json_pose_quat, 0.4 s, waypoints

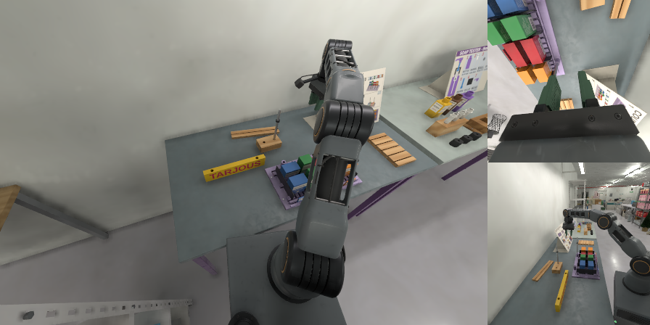R 596 -217 291, 0 1 -100, 98 21 0, 32. Base. Camera 14 157 709, 61 -8 -79, -13 -99 0
{"arm": {"position": [0.596, -0.217, 0.291], "rotation": [0.001, -0.627, -0.779, -0.003], "gripper": 0.032}, "base": [0.000, 0.000, 0.000]}

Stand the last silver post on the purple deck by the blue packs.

{"arm": {"position": [0.662, -0.089, 0.256], "rotation": [-0.001, -0.623, -0.782, 0.001]}}
